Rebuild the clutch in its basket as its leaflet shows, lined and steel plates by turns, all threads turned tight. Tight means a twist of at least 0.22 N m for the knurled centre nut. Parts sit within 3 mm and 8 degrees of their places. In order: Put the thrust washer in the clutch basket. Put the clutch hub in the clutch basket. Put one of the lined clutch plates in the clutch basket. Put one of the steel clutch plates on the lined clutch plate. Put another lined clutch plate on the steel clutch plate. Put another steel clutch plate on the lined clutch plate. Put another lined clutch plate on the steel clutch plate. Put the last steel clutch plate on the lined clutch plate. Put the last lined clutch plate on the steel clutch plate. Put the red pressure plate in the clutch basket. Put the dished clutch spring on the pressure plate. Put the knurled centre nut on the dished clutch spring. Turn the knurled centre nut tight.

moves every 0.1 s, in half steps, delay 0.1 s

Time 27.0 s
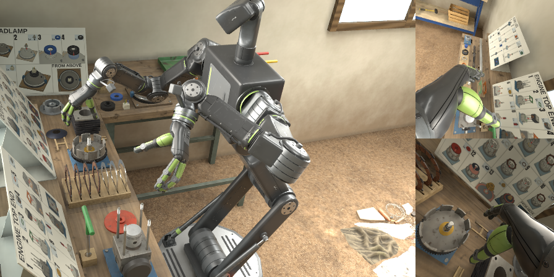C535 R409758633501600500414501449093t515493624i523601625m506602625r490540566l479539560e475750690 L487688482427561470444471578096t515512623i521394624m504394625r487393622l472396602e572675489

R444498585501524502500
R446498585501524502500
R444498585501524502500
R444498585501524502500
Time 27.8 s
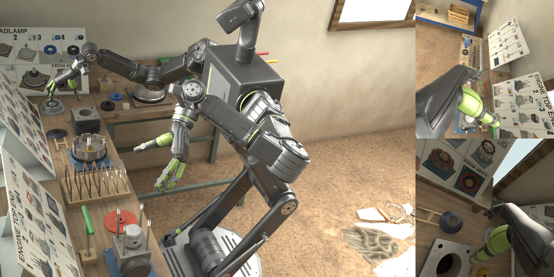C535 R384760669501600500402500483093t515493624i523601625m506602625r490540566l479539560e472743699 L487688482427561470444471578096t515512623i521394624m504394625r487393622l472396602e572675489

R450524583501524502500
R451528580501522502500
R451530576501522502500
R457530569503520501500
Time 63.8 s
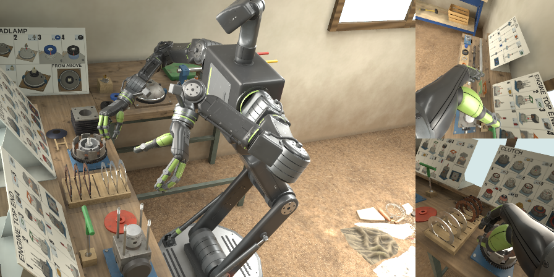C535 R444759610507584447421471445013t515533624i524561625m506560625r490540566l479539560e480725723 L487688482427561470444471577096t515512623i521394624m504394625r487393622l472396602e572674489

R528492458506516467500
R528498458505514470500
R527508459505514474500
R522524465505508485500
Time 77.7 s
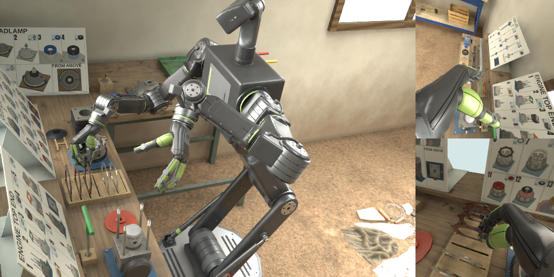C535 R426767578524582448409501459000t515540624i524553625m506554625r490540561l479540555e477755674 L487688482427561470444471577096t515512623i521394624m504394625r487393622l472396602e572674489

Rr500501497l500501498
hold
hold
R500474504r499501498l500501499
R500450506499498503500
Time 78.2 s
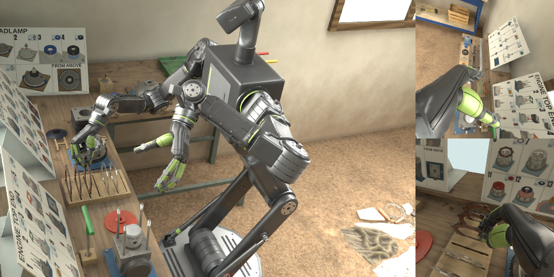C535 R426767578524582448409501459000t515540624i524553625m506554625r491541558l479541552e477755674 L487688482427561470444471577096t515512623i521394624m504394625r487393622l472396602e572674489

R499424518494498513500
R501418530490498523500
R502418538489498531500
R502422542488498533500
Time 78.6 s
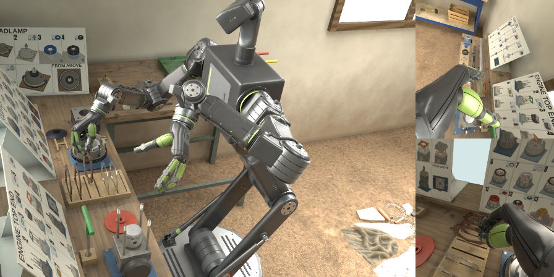C535 R426754581517582445410491458000t515540624i525553625m506555625r490542556l478542551e475753677 L487688482427561470444471577096t515512623i521394624m504394625r487393622l472396602e572674489

R503444544486496534500
R505470543485496536500
R504490542485498536500
R504500542486498536500
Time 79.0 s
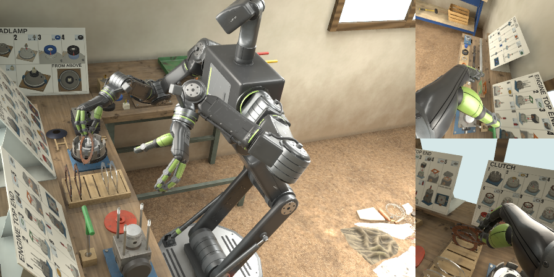C535 R426742590497578437416464459000t515540624i525553625m506555625r490542556l478542551e479753689 L487688482427561470444471577096t515512623i521394624m504394625r487393622l472396602e572674489

R504510542486496536500
R504516542485496536500
R504520542484498535500
R504520542486498534500
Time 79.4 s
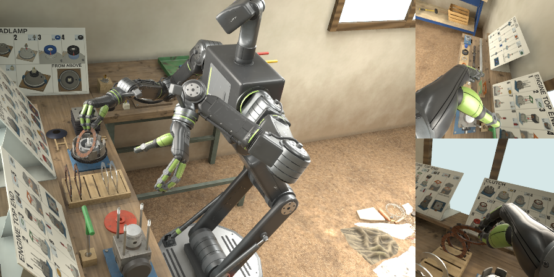C535 R426743599478567429431438463000t515540624i525553625m506555625r490542556l478542551e491754702 L487688482427561470444471577096t515512623i521394624m504394625r487393622l472396602e572674489

R503520540485496536500
R503520540485496538500
R502522542485498536500
R503522544485498536500
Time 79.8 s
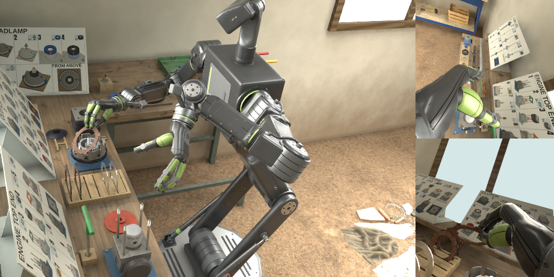C535 R425747607464552422450419469000t515540624i525553625m506555625r490542556l478542551e499750713 L487688482427561470444471577096t515512623i521394624m504394625r487393622l472396602e572674489

R504526546485496536500
R503532550485496536500
R502538553485496536500
R501542556486496536500
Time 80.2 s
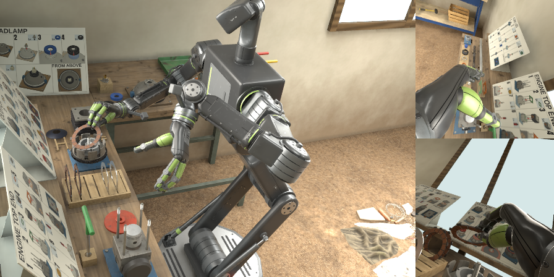C535 R425753617454531417474406479000t515540624i525553625m506555625r490542556l478542551e500747718 L487688482427561470444471578096t515512623i521394624m504394625r487393622l472396602e572674489

R501538549489498531500
R501532540490498523500
R501518523493498514500
hold
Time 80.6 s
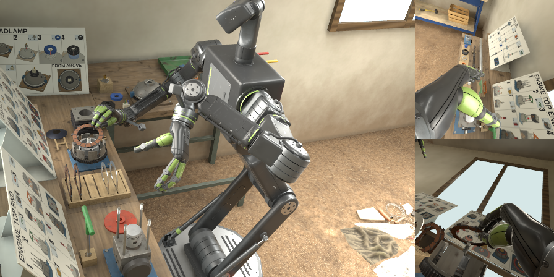C535 R425761627450513415497401487000t515541624i525553625m506555626r490542556l478542551e500749715 L487688482427561470444471578096t515512623i521394624m504394625r487393622l472396602e572674489

hold
hold
Rt503514495m499492496r500501499
hold
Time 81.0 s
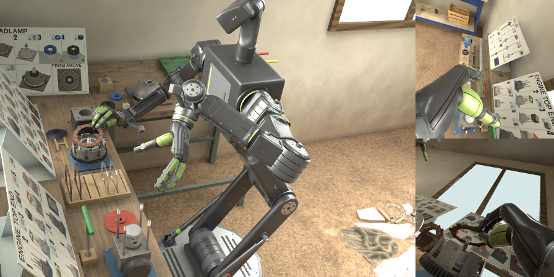C535 R425762628450511414499401488000t515541624i525553625m506555626r490542556l478542551e500750714 L487688482427561470444471577096t515512623i521394624m504394625r487393622l472396602e572674489

R502498499
hold
hold
hold
R503504501502500495500
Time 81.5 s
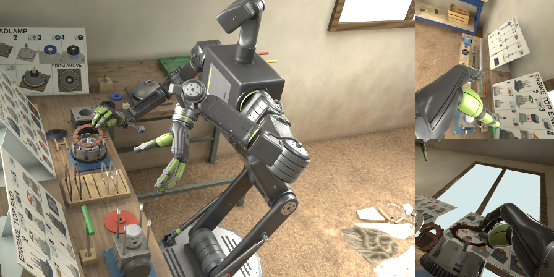C535 R425762628450511414499401488000t515540624i525553625m506554625r490543556l478542551e500750714 L487688482427561470444471577096t515512623i521394624m504394625r487393622l472396602e572674489

R503510501505500491500
R503512501505502491500
R501512502505502491500
R501512502
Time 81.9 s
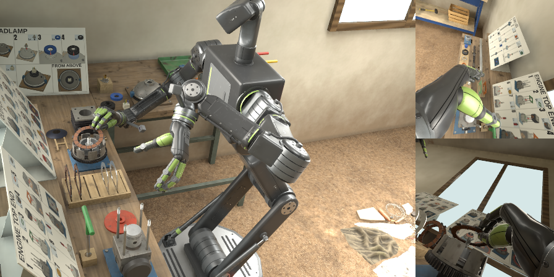C535 R425764628450516415494401485000t515540624i525553625m506554625r490543556l478542551e500749715 L487688482427561470444471577096t515512623i521394624m504394625r487393622l472396602e572674489

R503514501
R503514501
R501512502500500500500
R501506502
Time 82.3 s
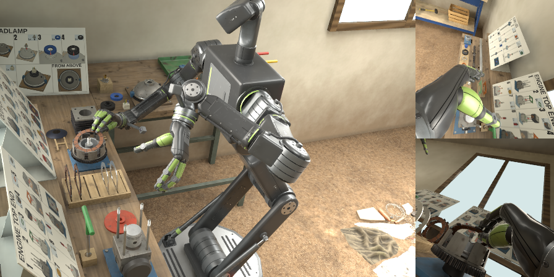C535 R425767628450518415491402484000t515540624i525553625m506554625r490543556l478542551e501750715 L487688482427561470444471577096t515512623i521394624m504394625r487393622l472396602e572674489

hold
R503498501
hold
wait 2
Rt501507498i498496499m500496498
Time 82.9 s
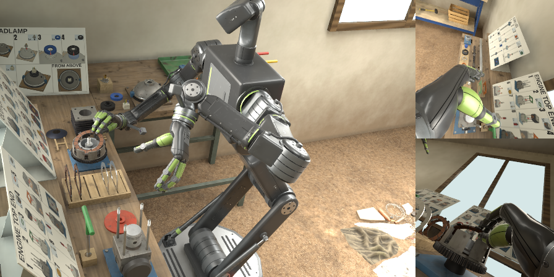C535 R425768628450518415491402484000t515540624i525553625m506554625r490543556l478542551e501750714 L487688482427561470444471577096t515512623i521394624m504394625r487393622l472396602e572674489

Rt500499500i500499500m500499500
Rt500498500i500502500m500502500
Rt500496500i501504500m500504500
hold
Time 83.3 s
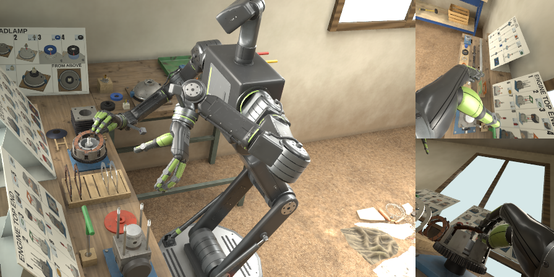C535 R425768628450518415491402484002t515539625i525555626m506556626r490543556l478542551e501750714 L487688482427561470444471577096t515512623i521394624m504394625r487393622l472396602e572674489

Ri500502500
hold
hold
R502500506t500496501
R507496517
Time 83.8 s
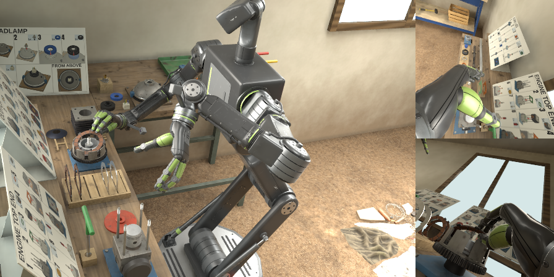C535 R425768628450518415491402484004t515539624i525558626m506559626r490543556l478542551e501750715 L487688482427561470444471577096t515512623i521394624m504394625r487393622l472396602e572674489

R512494530t500495501
R516496539
R513496532t500500499r500500501l500500501
R509496516r500497503l500500503
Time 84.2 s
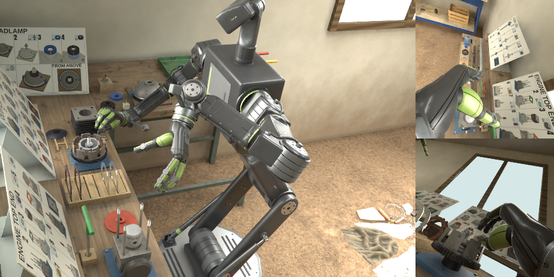C535 R428768634450519415491402484009t515534625i525558626m506559626r490543556l478542551e503747718 L487688482427561470444471578096t515512623i521394624m504394625r487393622l472396602e572674489

R503498503i499500500r500498506l501498505
Rt500501500m500499500r500499504l500499503
Rr500500503l501497504
Rr500500502
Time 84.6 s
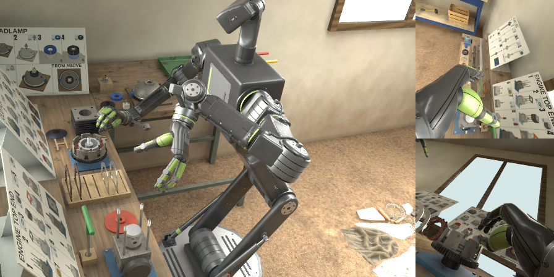C535 R428768635450518415491402484008t515535624i524558626m506558626r490541561l478540555e503746719 L487688482427561470444471577096t515512623i521394624m504394625r487393622l472396602e572674489

R501494502r500500502l501499503
R500470500r500500502
R497448497499500498500t500497500i500503500m500503500r500500502
R484448483501500491500r500500502l500500501
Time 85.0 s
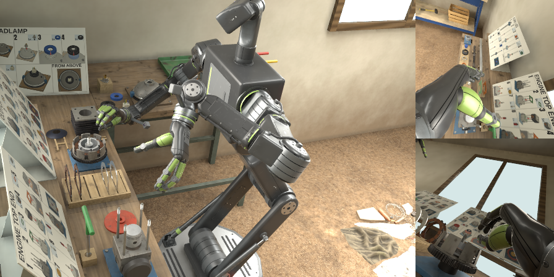C535 R428764635450518415491402484007t515536624i524558626m506558626r490540564l479539558e503745720 L487688482427561470444471577096t515512623i521394624m504394625r487393622l472396602e572674489

R469462465501500480500r500500502
R456482449499502472500
R448494437499504466500
R451490433499504461500
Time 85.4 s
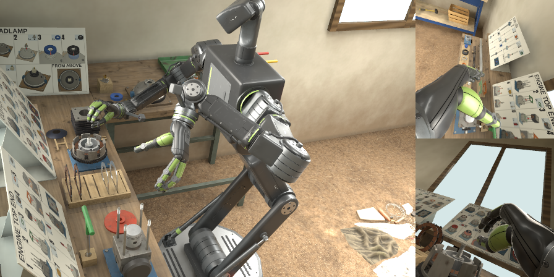C535 R420758626454526415475404484012t515533624i524561626m506561626r490540566l479539559e500744720 L487688482427561470444471577096t515512623i521394624m504394625r487393622l472396602e572674489

R458478433499504460500
R467466436499504461500
R477456438501504461500
R487452441501504461500
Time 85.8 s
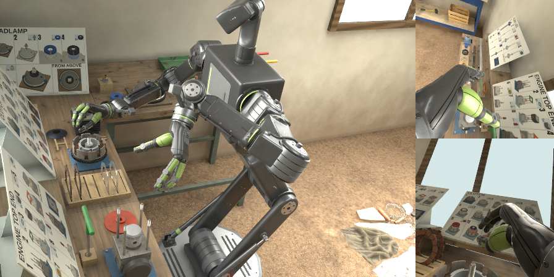C535 R412753612462539416448416485013t515533624i524561626m506561626r490540566l479539559e493748713 L487688482427561470444471577096t515512623i521394624m504394625r487393622l472396602e572674489

R496452441501502461500
R508452445504498462500
R516452450506496463500
R526454457508494462500
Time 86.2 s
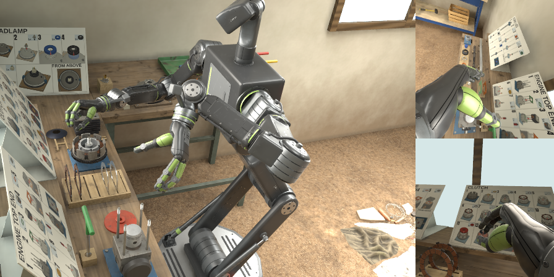C535 R413743600475550417427434482013t515533624i524561626m506561626r490540566l479539559e490754702 L487688482427561470444471577096t515512623i521394624m504394625r487393622l472396602e572674489

R531456464511492463500
R537460468512490465500
R543462474514490466500
R550464484520490468500
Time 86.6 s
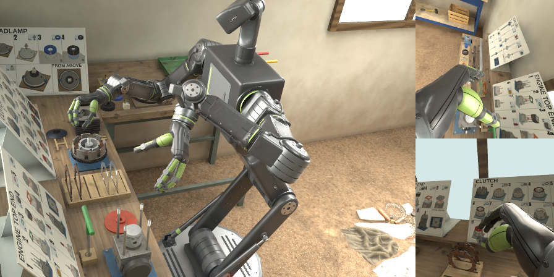C535 R420735592495561421413458473013t515533624i524561626m506561626r490540566l479539559e483754693 L487688482427561470444471577096t515512623i521394624m504394625r487393622l472396602e572674489

R557466492523490471500
R559472502526490474500
R562478509529492475500
R563486517531496476500
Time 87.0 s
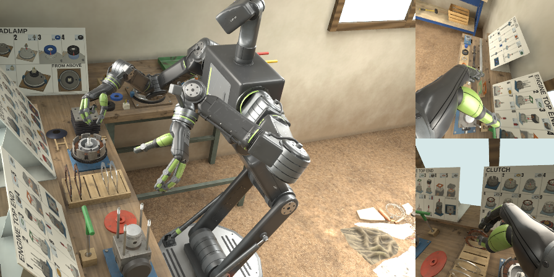C535 R433730591514573433410482461013t515533624i524561626m506561626r490540566l479539559e473748689 L487688482427561470444471577096t515512623i521394624m504394625r487393622l472396602e572674489

R560500521531498481500
R540540518521498489500
R520582511511498495500
R509602507
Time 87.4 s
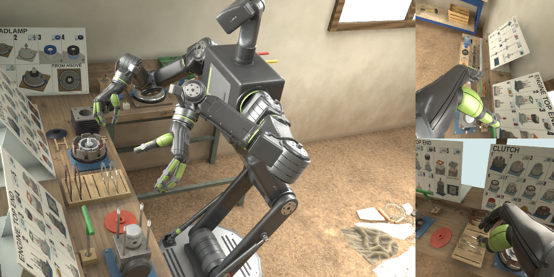C535 R444735595524582447409500458013t515533624i524561626m506561626r490540566l479539559e468744688 L487688482427561470444471577096t515512623i521394624m504394625r487393622l472396602e572674489

R504602505502500499500
R504588500
R508570493
R509554485
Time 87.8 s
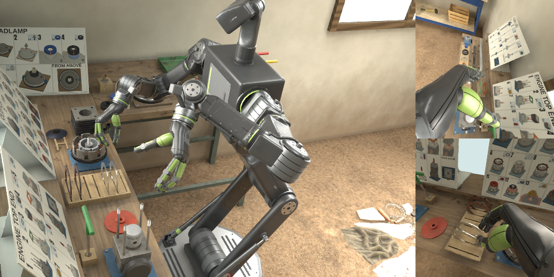C535 R445755594525582449409501458013t515533624i524561626m506561626r490540566l479539559e479751694 L487688482427561470444471577096t515512623i521394624m504394625r487393622l472396602e572674489

R512538482
R508520488
R504506498
hold
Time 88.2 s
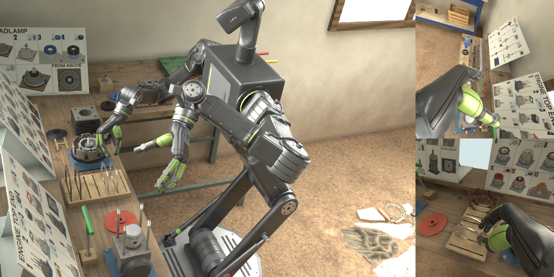C535 R446763591524582448409501459013t515533624i524561626m506561626r490540566l479539559e483754693 L487688482427561470444471577096t515512623i521394624m504394625r487393622l472396602e572674489

R501498502
R503500501
R505510496
R509520490
R510524487
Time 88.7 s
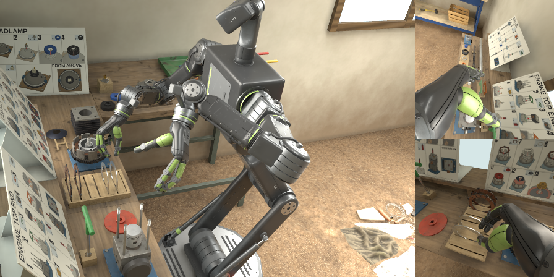C535 R447764591524582448409501459013t515533624i524561626m506561626r490540566l479539559e484755692 L487688482427561470444471577096t515512623i521394624m504394625r487393622l472396602e572674489

R508524488
R506514493
hold
hold
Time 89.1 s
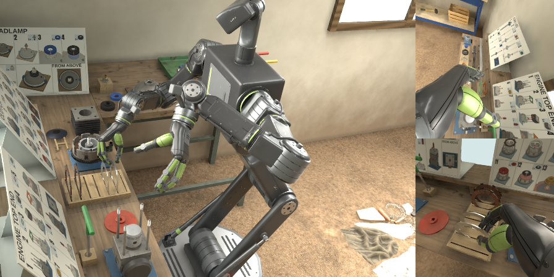C535 R448768588524582448409501459013t515533624i524561626m506561626r490540566l479539559e486757691 L487688482427561470444471577096t515512623i521394624m504394625r487393622l472396602e572674489

Rt500505500i500494500m500494500
hold
Ri500494499m500494499
Rt500504500i500494499m500494499
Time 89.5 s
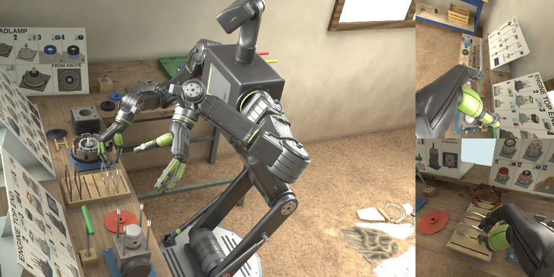C535 R448768588524582448409501459006t515536624i524557626m506557626r490540566l479539559e486757691 L487688482427561470444471577096t515512623i521394624m504394625r487393622l472396602e572674489

Rt500504500i500495500m500499499
Rt500504500i499500500
Rt500502499i499499499m500498499
Rt500506497i499496498m500494498r500500499l500500499
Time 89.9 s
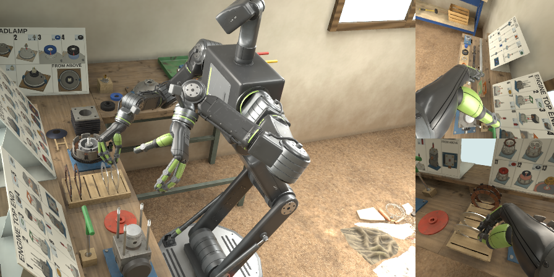C535 R448768588524582448409501459000t515539625i524553626m506555625r490540566l479539559e486757691 L487688482427561470444471577096t515512623i521394624m504394625r487393622l472396602e572674489

Rt501511496i499492497m499492497r500500497l501500497
Rt501513495i498492497m499492496
Rr500500497
R503486503r500500497l501501497
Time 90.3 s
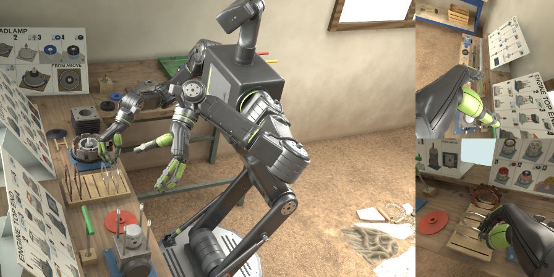C535 R448768588524582448409501459000t515540624i524552625m506553625r490540563l479539557e486757691 L487688482427561470444471577096t515512623i521394624m504394625r487393622l472396602e572674489

R502466504m500493497
R497440508497498508500r500500497
R492424518492498518500r500501497l500500498
R489420526488498524500
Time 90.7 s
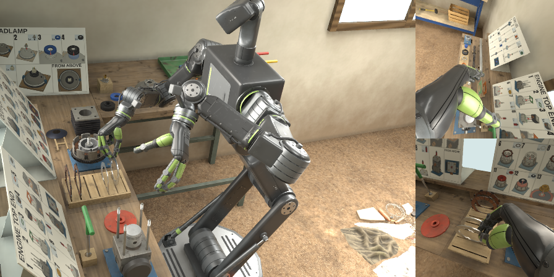C535 R448760589521582447409497458000t515541624i523553625m506553625r490540560l479540554e484756690 L487688482427561470444471577096t515512623i521394624m504394625r487393622l472396602e572674489

R486420529486498529500
R485430532486496534500r500501498l500501498
R487452531486496534500
R488474533483494533500
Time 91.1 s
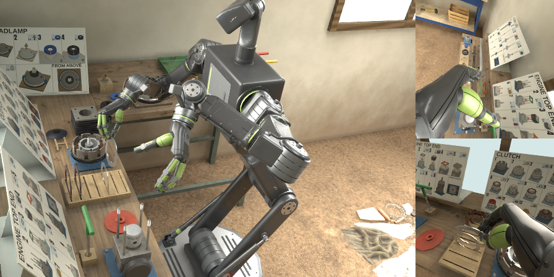C535 R444745595503580440414472458000t515541624i523553625m507553625r490541557l479540552e483752698 L487688482427561470444471577096t515512623i521394624m504394625r487393622l472396602e572674489

R488488533483492533500r499501499l500501499
R488498533484490535500
R487506531483492533500
R487512531483492533500
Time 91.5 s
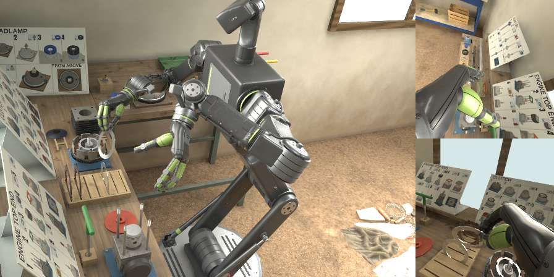C535 R440743601489571430426447458000t515541624i523553625m507553625r490542556l478541551e491749710 L487688482427561470444471578096t515512623i521394624m504394625r487393622l472396602e572674489

R489512531483494533500
R488514529481496534500
R490516528481498534500
R491516530481500534500
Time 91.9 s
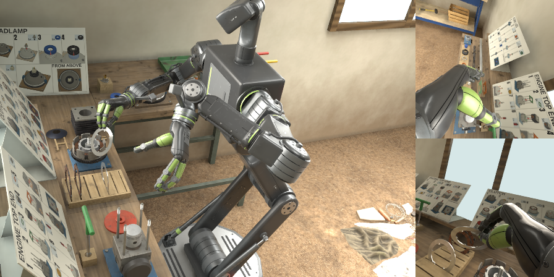C535 R437746607475557422443426464000t515541624i523553625m507553625r490542556l478541551e499746718 L487688482427561470444471578096t515512623i521394624m504394625r487393622l472396602e572674489

R489516531481502534500
R488516529483504533500
R486520529483504533500t502511496r500501500
R485524532484504535500
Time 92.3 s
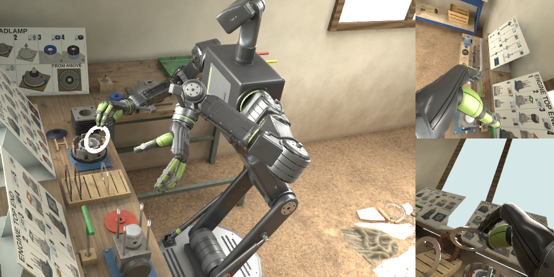C535 R433749613462539416463410476000t515541624i523553625m507553626r490542556l478541551e505748719 L487688482427561470444471578096t515512623i521394624m504394625r487393622l472396602e572674489

R486528534484504535500
R483532537484504535500
R478538541484502535500
R478540541487502531500
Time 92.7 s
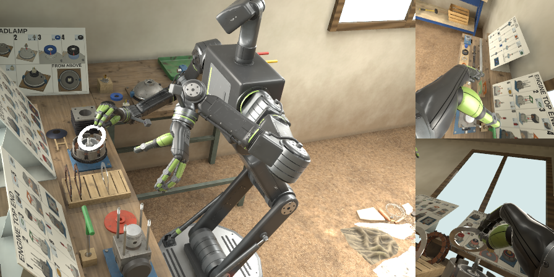C535 R429755621451517414487402488000t515541624i523553625m507553626r490543556l478541551e507752714 L487688482427561470444471577096t515512623i521394624m504394625r487393622l472396602e572674489

R482536535489500526500
R488524524492498518500
hold
R499498503499500503500
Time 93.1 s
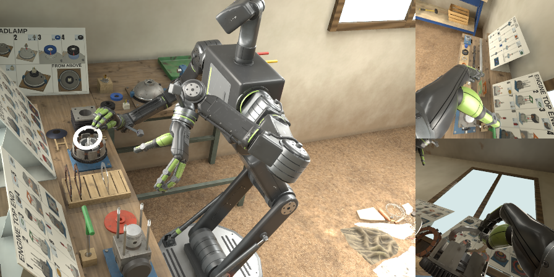C535 R425762627450503414503400495000t515541624i523553625m507553626r490543556l478541551e503756708 L487688482427561470444471577096t515512623i521394624m504394625r487393622l472396602e572674489

R503496501
Rm499492495
hold
R501500502497500499500
